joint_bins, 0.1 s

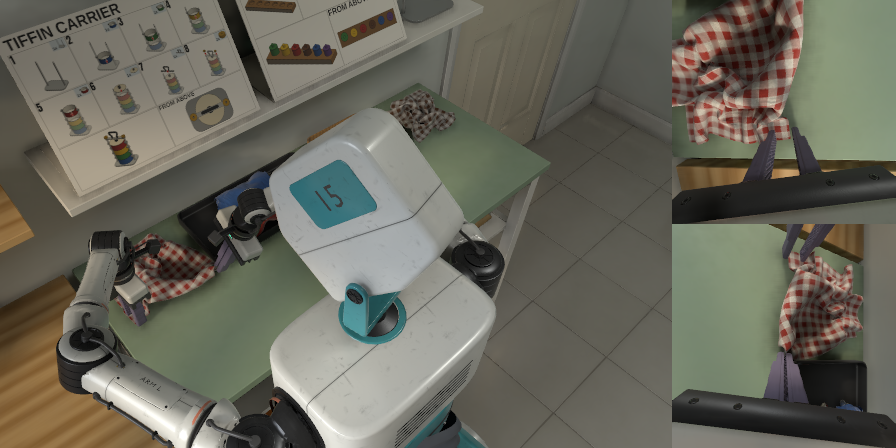R joints 91 21 -102 85 -103 57 -17, 585 -21 819, 35 23 -91, 94 -12 33, 2. L joints 93 23 -110 60 -81 73 -50, 613 202 799, 7 1 -100, -99 -9 -7, 29. Torso joints 290. Base. Camera -255 375 1942, 50 -46 -74, -67 -74 0

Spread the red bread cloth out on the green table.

128 128 128 128 128 128 128 0 127 126 129 122 130 131 124 58 128 128 128 128
